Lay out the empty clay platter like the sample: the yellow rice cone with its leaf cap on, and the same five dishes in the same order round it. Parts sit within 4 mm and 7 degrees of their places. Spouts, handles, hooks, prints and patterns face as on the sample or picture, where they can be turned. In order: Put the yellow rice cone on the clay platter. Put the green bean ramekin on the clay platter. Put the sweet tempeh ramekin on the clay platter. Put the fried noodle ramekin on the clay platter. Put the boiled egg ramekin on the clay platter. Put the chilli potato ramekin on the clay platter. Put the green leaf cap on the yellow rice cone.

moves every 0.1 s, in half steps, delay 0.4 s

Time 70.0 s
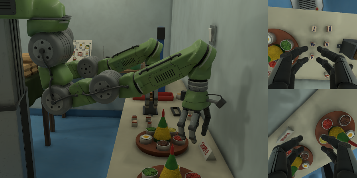C516 R551593446500600500436500423050t518467646i518533646m482533647r482467646e480558462 L523600540500600500500500600023t518519647i518481647m482481647r482520647e452562558

hold
hold
hold
hold
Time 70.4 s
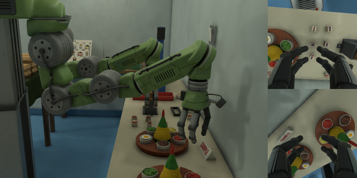C516 R551593446500600500436500423050t518467646i518533646m482533647r482467646e480558462 L523600540500600500500500600023t518519647i518481647m482481647r482520647e452562558

hold
hold
hold
hold
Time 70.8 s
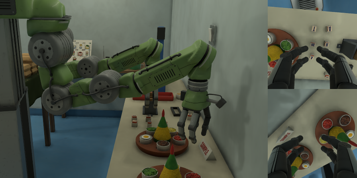C516 R551593446500600500436500423050t518467646i518533646m482533647r482467646e480558462 L523600540500600500500500600023t518519647i518481647m482481647r482520647e452562558

done
